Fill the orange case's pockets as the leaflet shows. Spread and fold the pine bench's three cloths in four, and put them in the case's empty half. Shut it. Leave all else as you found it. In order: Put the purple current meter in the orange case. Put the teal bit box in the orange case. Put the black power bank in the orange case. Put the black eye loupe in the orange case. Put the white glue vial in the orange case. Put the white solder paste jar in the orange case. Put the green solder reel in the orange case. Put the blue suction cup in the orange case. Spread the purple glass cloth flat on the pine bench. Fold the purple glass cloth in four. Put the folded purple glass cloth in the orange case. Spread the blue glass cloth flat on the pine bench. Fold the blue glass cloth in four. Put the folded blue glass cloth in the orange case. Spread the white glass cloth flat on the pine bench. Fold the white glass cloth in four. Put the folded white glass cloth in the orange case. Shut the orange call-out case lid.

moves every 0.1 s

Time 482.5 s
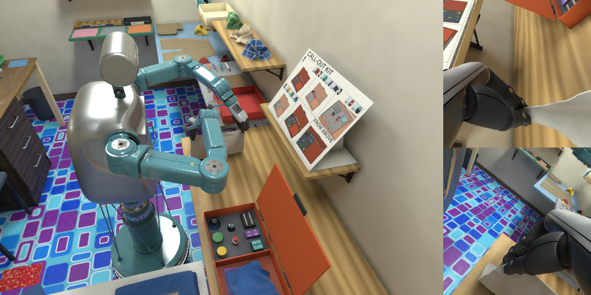C542 R466700496482598504470490595000t514540626i522547625m508550626e492661401 L525700509524596513436506576000t515460625i522450626m506454625e453652577

R505517477 L505517476e513504481
R505518477501500500500 L505518477501500500500
R505519477 L505518478501500500500
R505519478501500501500 L505519478501500501500
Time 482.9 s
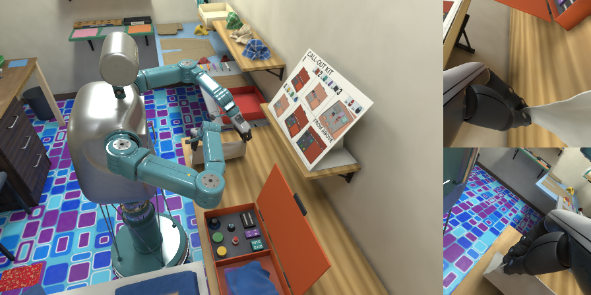C542 R468708486482598505471489595000t514540626i522547625m508550626e489666390 L527707500524596515436504576000t515460625i522450626m506454625e458655569

R505519479 L505519478
R505520479501500500500 L505520479501500500500
R505521479 L505520479
R505521479501500500500 L504521479501500500500
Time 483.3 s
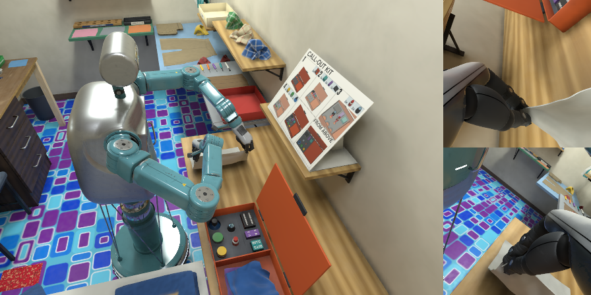C542 R471716477481598507471488595000t514540626i522547625m508550626e484670381 L529716491523596516435503576000t515460625i522450626m506454625e462660560

R505521480 L504521480
R504522481501500501500 L504522481501500500500
R504523482 L505522482501500500500
R504523482501501500500 L504523482501500501500
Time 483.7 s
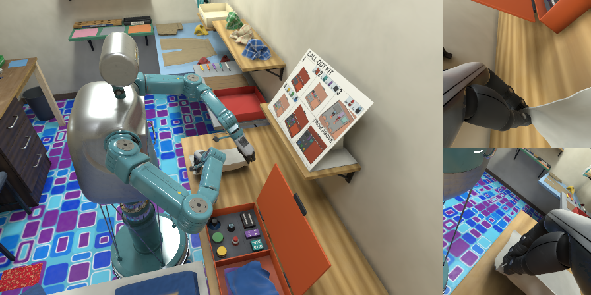C542 R472725469480598508471486595000t514540626i522547625m508550626e478674374 L531725483522596517435501576000t515460625i522450626m506454625e464665551

R504523483 L504524482
R504524484501500500500e490504489 L504524483501500500500
R504525484502500500500e491505492 L504524484502500500500
R503525485502500501500 L504524485e499518475
